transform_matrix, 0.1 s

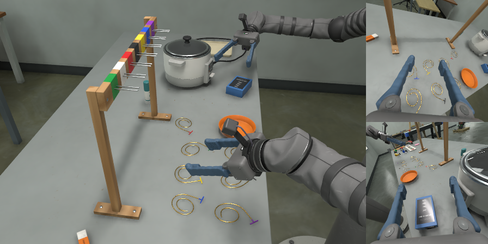R 561 -295 137, 21 92 -33, 97 -24 -8, 124. L 505 308 160, 79 -32 -53, -25 -95 19, 71. Camera 363 842 668, 27 -76 -59, -94 -33 -1
right matrix: 0.151 0.967 0.206 0.561 0.299 -0.243 0.923 -0.295 0.942 -0.078 -0.326 0.137; gripper: 0.124
left matrix: 0.563 -0.253 0.787 0.505 0.019 -0.948 -0.318 0.308 0.826 0.194 -0.529 0.160; gripper: 0.071

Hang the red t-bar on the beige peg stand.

right matrix: 0.151 0.967 0.206 0.561 0.298 -0.243 0.923 -0.295 0.942 -0.077 -0.325 0.137
left matrix: 0.561 -0.253 0.788 0.530 -0.017 -0.956 -0.294 0.239 0.827 0.152 -0.541 0.142; gripper: 0.045
